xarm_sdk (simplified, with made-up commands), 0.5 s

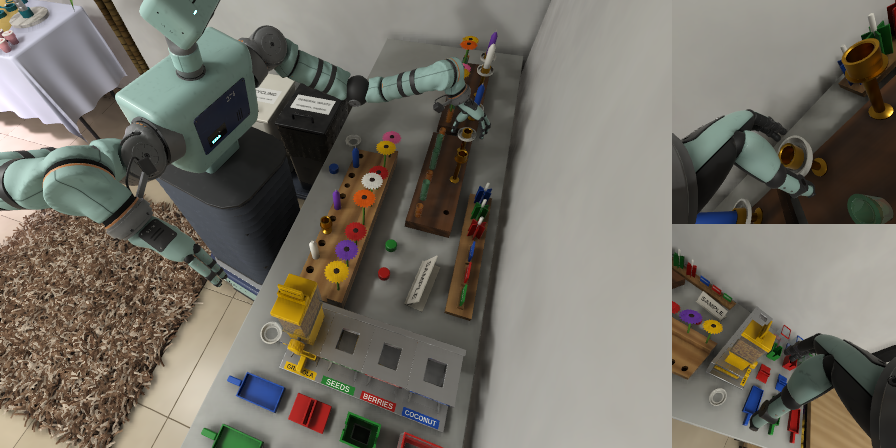R 429 -365 392, -2 5 -100, 100 -2 -2, 81, tips 13 -10 103, 18 89 104, 3 90 105. L 656 433 116, 1 2 -100, -98 -19 -1, 72, tips 13 4 105, 18 -81 106, 3 -81 106. Base. Camera 793 -448 898, -34 43 -84, 85 53 -7
right.set_servo_cartesian([429.1, -365.4, 392.1, -178.8, -3.1, 88.6])
right.set_gripper_position(850)
right.move_thumb(12.6, -10.4, 103.3)
right.move_index(17.8, 89.0, 104.3)
right.move_middle(3.4, 89.6, 105.3)
left.set_servo_cartesian([655.8, 433.4, 115.7, -179.3, 0.8, -78.9])
left.set_gripper_position(757)
left.move_thumb(13.1, 3.5, 104.5)
left.move_index(17.9, -80.9, 105.9)
left.move_middle(3.2, -80.8, 105.9)
base.move(0.0, 0.0, 0.0)

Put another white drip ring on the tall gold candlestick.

right.set_servo_cartesian([429.1, -365.5, 391.9, -178.8, -3.1, 88.6])
right.move_thumb(12.6, -10.3, 103.3)
left.set_servo_cartesian([625.9, 424.9, 172.7, -179.5, 0.8, -84.2])
left.set_gripper_position(802)
left.move_thumb(13.1, 5.7, 104.5)
left.move_index(17.9, -83.1, 105.8)
left.move_middle(3.3, -83.8, 105.7)
